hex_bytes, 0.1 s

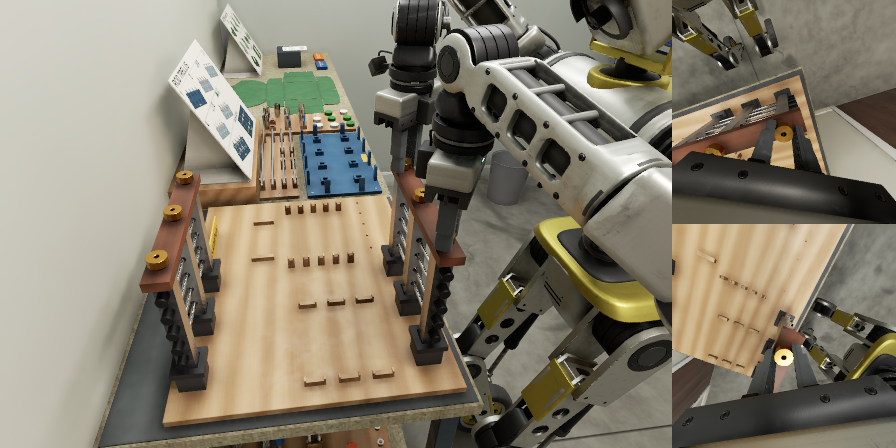R 110 320 639, 0 100 0, 71 0 71, 24. L 136 319 438, 0 100 0, -42 0 -91, 24. Base. Camera 1419, 0 57 82, 100 1 0

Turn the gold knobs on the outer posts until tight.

7FF8008007F880B801DD28008008007FA80580CDB7800800800
